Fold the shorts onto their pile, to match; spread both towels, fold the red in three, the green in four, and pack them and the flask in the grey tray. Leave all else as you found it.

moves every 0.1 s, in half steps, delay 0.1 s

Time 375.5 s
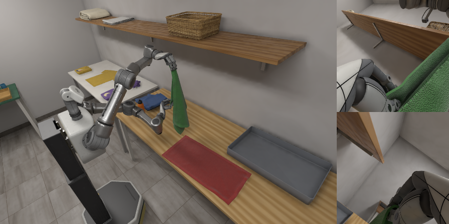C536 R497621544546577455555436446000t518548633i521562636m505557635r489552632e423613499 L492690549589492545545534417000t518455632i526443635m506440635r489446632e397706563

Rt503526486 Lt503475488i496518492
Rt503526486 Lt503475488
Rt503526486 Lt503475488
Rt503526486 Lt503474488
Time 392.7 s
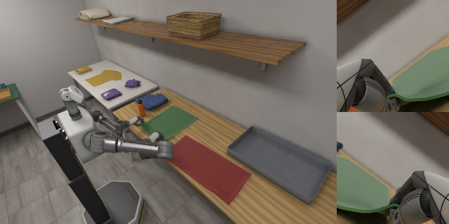C536 R458772535544579543556439555000t518549633i521561636m505556635r489552632e474708443 L413772588549579537437561453000t518455632i518441635m505443635r489448632e299750605

Rt503526486 Lt503474487
Rt503526486 Lt503474487
Rt503526486 Lt503474487
R499500496t503526486 L496500499t503474487
R495504491498498502500t503526486 L490502500498500502500t503474487
R494506489495498503500t503526486 L486504500497500504500t503474487
R494506489495500503500t503526486 L484506499497500504500t503474487
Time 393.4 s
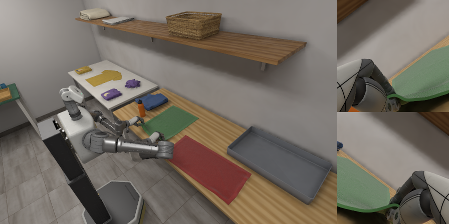C536 R458772535543579543556439556000t518549633i521561636m505556635r489552632e474708442 L413772588549579536437561452000t518455632i518441635m505443635r489448632e298749605

R495504491t503526486 L488506500t503474487
R497502495t503526486 L492502499t503474487
Rt503526486 L496498499500500502500t503474487
Rt503526486 L498498500t503474487
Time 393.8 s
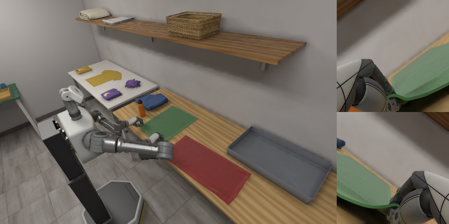C536 R457773533542581541557441557000t518549633i521561636m505556635r489552632e474708441 L410773588548581535436559452000t518455632i518441635m505443635r489448632e296749605

Rt503526486 Lt503474487
Rt503526486 Lt503474487
Rt503526486 Lt503474487
Rt502523488i500480491m501494496r500501500 Lt502477489i503519492m500508496r500499500
Rt500510495i501488495m501499498r499505500 Lt501489496i504511496m501502498r500494500
Rt499494500i502499498m501505500r500508500 Lt499503501i505501499m501496500r500489501
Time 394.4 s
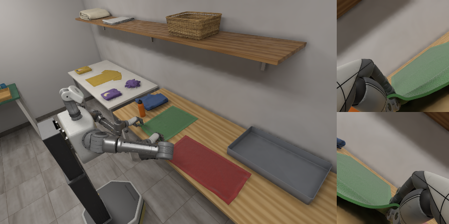C536 R457773533542581541557441557000t518549633i522561636m505557634r489552632e474708441 L410773588547581535435559451000t518455632i519440636m505442635r489448632e296749605

Rt498489502i502502499m501506501r500508500 Lt498508502i504496500m501494500r500490500
Rt498487502i501502499m501507501r500508500 Lt498509502i503496499r500493500
Rt498489502m501505501 Lt499508502i502496500
Rt499497501m500502500 Lt500502501i500498500
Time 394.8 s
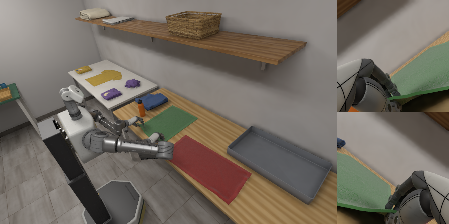C536 R457773533542581541557441557007t517540634i525563635m507563635r489561631e474708441 L410773588547581535435559451007t517461634i525438635m506437635r489437632e296749605

Rm500499500 Li499500500
Rt500499500i500504500m500503500r500504500 Lt500502499i499497500m500497500r500496500
Rm500503500 Lm500496500
hold
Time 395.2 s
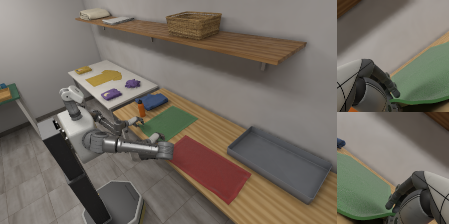C536 R457773533542581541557441557014t516535635i525566635m507566635r489566631e474708441 L410773588547581535435559451013t516464634i525435635m506434635r489434632e296749605

hold
Rt500497500i500502500m500503500r500503500 Lt499503500i500497500m500497500r500497500
Rt499496500i500504500m500504500r500504500 Lt499504500i500495500m500496500r500495500
Li500496500
hold
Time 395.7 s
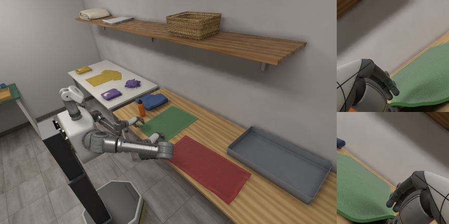C536 R457773533542581541557441557023t515531634i525570635m507571635r489571631e474708441 L410773588547581535435559451023t515469634i525429635m506429635r489429632e296749605

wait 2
Rt500497499i500503500m500503500r500503500 Lt499503500i500497500m500497500r500497500
hold
Rt500497500
hold
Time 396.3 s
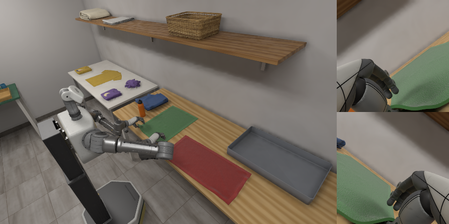C536 R457773533542581541557441557030t515528634i525574635m507574635r489575632e474708441 L410773588547581535435559451030t515472634i525426635m506426636r489425632e296749605

Rt500498500i500501500m500501500r500501500 Lt500502500i500499500m500499500r500499500
Rt500499500
Rm500501500r500501500
hold
R495498495m500501500r500501500 L495498495i500499500
R488498488500500502500 L487498490
R481496481497500504500t500499500i500501500r500501500e501498494 L477498482498500502500t500501500m500499500r500499500e491498503
R472494471495500503500e501498492 L467494476497500504500
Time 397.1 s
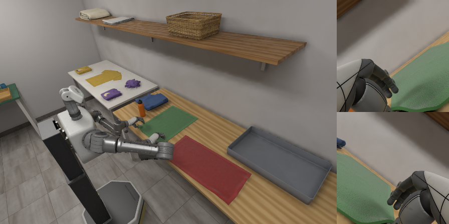C536 R456773532542581541558442557034t514526634i525575635m507576635r488576632e474709440 L409773587547581535435558451034t514474634i525424635m506424636r489424632e295749605

R467492466493500505500t500497500i500503500m500503500r500502500e502496488 L462492474495500507500t500503500i500498500m500497500r500497500
R464490462491500509500e501494484 L458490471492500511500
R471484467488500512500t499497500i500503500m500503500r500503500e505480483 L461484476490502515500t499503500i500497500m500497500r500497499
R479480476486498514500t500497500i500503500m500502500r500503500e507470483 L472478485489502516500t500503500i500497500m500497500
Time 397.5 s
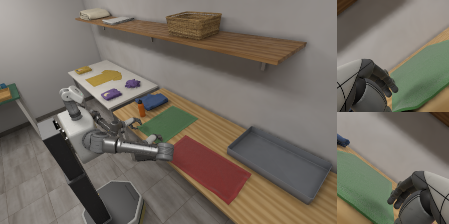C536 R450772526538585537560447560038t514523634i525578635m507578635r488578632e474708438 L402772582543584532432554449038t514477634i525423635m506422636r489421632e292749605

R492474489486494514500t500497500i500503500m500503500r500503500e510450485 L486472496487504518500i500497500m500497500r500497500
R501464496485492516500t499497500i500503500m500503500r500503500 L496466499487508518500t499503500i500496500m500497500r500497500
R504460499486492514500r500503500 L500460502489510516500
R502462500488494510500t499496500i500504500m500504500r500504500 L500462502492508513500t499504500i500496500m500496500r500496500
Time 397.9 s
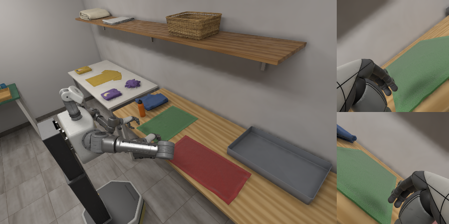C536 R447768523528591529563459567045t514520634i525581635m507581635r488582632e476699435 L398768580533592523425540448044t514479634i525419635m506418636r489418631e293745609

R500468500491494509500 L512462488494508509500r500497500e520544467
R502468500493494507500t500499500i499500500m499500500r500500499 L512462490495508507500t500501500i500501500m500500499r500500501e509630382
R502468500493496507500t500498500i500502500m500502500r500502500 L499468504494504509500t500502500i500498500m500499500r500498500e511672317
R500468502493496507500e503424517 L490472515496500510500e543658282
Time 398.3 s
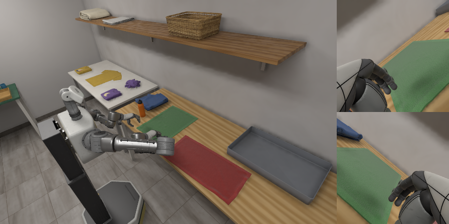C536 R448761523520595523562469572052t513517634i525585635m507585635r488585631e477689432 L400760578527595516419531451051t513483634i525416635m506415635r489415631e296753602

R500472502493496505500m500502500e502394541 L492480511497500508500i500498500m500498500e585630261
R502484500e499418534 L495492503e570572333
Re500468514
R498498500
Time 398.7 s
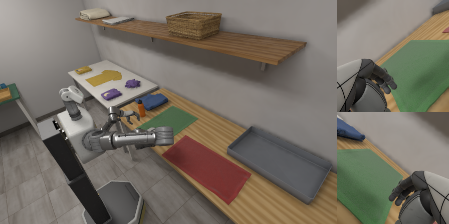C536 R448756523517597520561474575054t513516634i525586635m507586635r488587632e477673436 L399756580523597512416525451054t513484634i525414635m506414635r489413631e308778561

hold
hold
R506490511 L504490501500502500500t500501500i500499500
R517480523498500502500t500499500i500501500m500501500r500501500 L512480502500504502500t500502500m500499500r500499500
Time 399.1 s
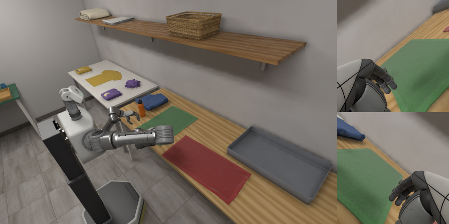C536 R448756523517597520561474575055t513516634i525586635m506586635r488587632e477672437 L398756580522597513417526451054t513484634i525414635m506414635r489413631e308778560

R530468539495498503500e494452511 L524468504499508504500
R538462551495498503500t500499500e493440517 L530462505497510506500i500499500m500498500
R540456555495498503500t500498500i500501500m500502500r500502500 L532458505497512506500t500501500i500498500r500499500
R539454557495498505500i500501500 L532456503497512508500t500501500r500498500
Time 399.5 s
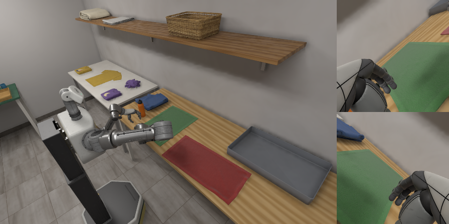C536 R454751530514597518561477576056t513515634i525587635m506587635r488588632e476664439 L403751581520597511414523455056t513486634i525413635m506413635r489412631e317776566

R541454557495498505500t500498500i500502500m500502500r500502500 L532454503497512506500t500502500i500498500m500498500
R542456555495498503500e487452528 L532456501497512506500
R542456555496498501500t500498500i500502500m500502500r500502500e487454532 L532456503497512506500t500502500i500498500m500498500r500498500e556462543
R540456553495498503500m500501500e485458532 L530458503497510506500e546456556
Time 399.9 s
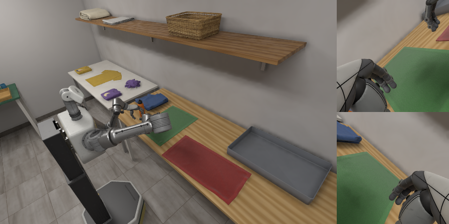C536 R462743541510598514561483578060t512513634i525589635m506589635r488590632e473654444 L410742581516598507409518462060t512487634i525411635m507411635r488411631e332770573

R531464546i500502500m500501500e487468528 L524464504497508504500e535462544
R521472532498500502500 L518474503498506502500
R512484514 L508484499
L502494498500502500500
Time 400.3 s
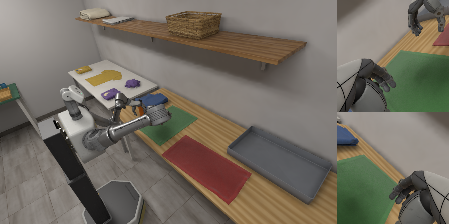C536 R469736551508599511560486579063t512512634i525591635m506590635r488591632e470646449 L415735582513599505406514468062t512488634i525410635m507410635r488409631e340762581

hold
R498498500 L498498500
hold
hold
hold
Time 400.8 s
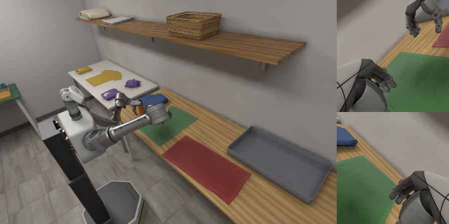C536 R470735551508599511560486579063t512512634i525591635m506590635r488591632e470645450 L416735582513599504406514468062t512488634i525410635m507410635r488409631e341762581

R496500499 L496500499
hold
hold
hold
Le488490524
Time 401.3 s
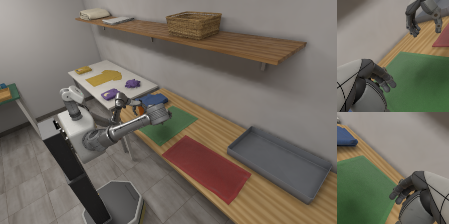C536 R470735552508599511560486579063t512512634i525591635m506590635r488591632e470645450 L416735582513599504406514468062t512488634i525410635m507410635r488409631e340762581

L500498500e467470564
Le451450591
Le446438599
Le448428597
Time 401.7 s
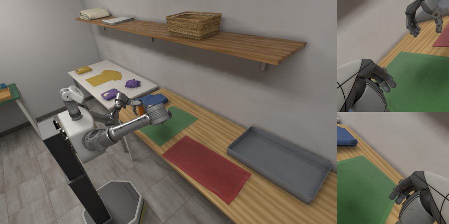C536 R470735552508599511560486579063t512512634i525591635m506590635r488591632e470645450 L416735582513599505406514468062t512488634i525410635m507410635r488409631e335757592

Le450418593
Le454408586
Le459402578
Le464396571
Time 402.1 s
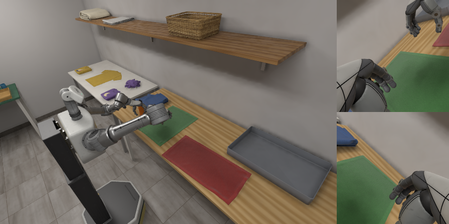C536 R470735552508599511560486579063t512512634i525591635m506590635r488591632e470645450 L416735582513599505406514468062t512488634i525410635m507410635r488409631e325740611

Le468394562
Le473390552
Le482416536
hold
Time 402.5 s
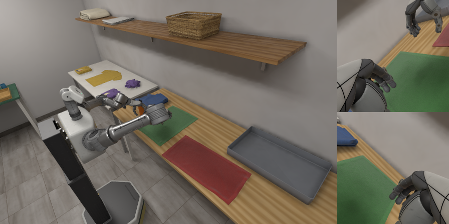C536 R470735552508599511560486579063t512512634i525591635m506590635r488591632e470645450 L416735582513599505406514468062t512488634i525410635m507410635r488409631e319719623

hold
hold
hold
Re511528492
R498498500e524564478
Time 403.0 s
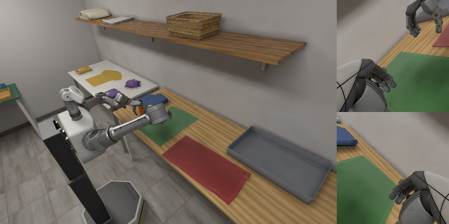C536 R470735552508599511560486579063t512512634i525591635m506590635r488591632e470645450 L416735582513599504406514468062t512488634i525410635m507410635r488409631e318714625

Re529586468 L498498498
Re525592472
Re520592477
Re515594482
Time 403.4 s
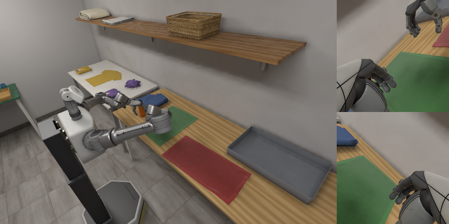C536 R470735552508599511560487579063t512512634i525591635m506590635r488591632e475660444 L416735582513599504406514468062t512488634i525410635m507410635r488409631e318714625

Re513598484
Re508602489
Re501606492
Re496610497
